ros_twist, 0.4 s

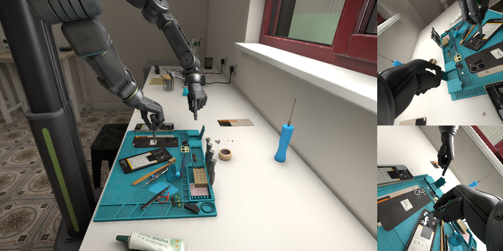R 248 -229 855, 4 -1 -100, 99 14 3, 2, tips 12 32 104, 20 46 106, 5 47 106, -8 34 52, -18 34 47. L 421 -120 842, -6 0 -100, -13 99 1, 0, tips 28 -65 79, 24 -89 104, 5 -33 54, -8 -32 49, -18 -31 46. Base. Camera 189 -866 1180, 24 86 -45, 96 -26 2

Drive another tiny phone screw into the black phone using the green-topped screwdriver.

right_twist: {linear: {x: 0.002, y: -0.007, z: 0.000}, angular: {x: -0.01, y: -0.01, z: 1.42}}
right_gripper: {position: 0.000}
right_thumb: {thumb_x: 0.000, thumb_y: 0.000, thumb_z: 0.000}
right_index: {index_x: 0.000, index_y: 0.000, index_z: 0.000}
right_middle: {middle_x: 0.000, middle_y: 0.000, middle_z: 0.000}
right_ring: {ring_x: 0.000, ring_y: 0.000, ring_z: 0.000}
right_little: {little_x: 0.000, little_y: 0.000, little_z: 0.000}
left_twist: {linear: {x: 0.000, y: 0.000, z: 0.000}, angular: {x: 0.00, y: 0.00, z: 0.00}}
left_gripper: {position: 0.000}
left_thumb: {thumb_x: 0.000, thumb_y: 0.000, thumb_z: 0.000}
left_index: {index_x: 0.000, index_y: 0.000, index_z: 0.000}
left_middle: {middle_x: 0.000, middle_y: 0.000, middle_z: 0.000}
left_ring: {ring_x: 0.000, ring_y: 0.000, ring_z: 0.000}
left_little: {little_x: 0.000, little_y: 0.000, little_z: 0.000}
cmd_vel: {linear: {x: 0.000, y: 0.000}, angular: {z: 0.000}}
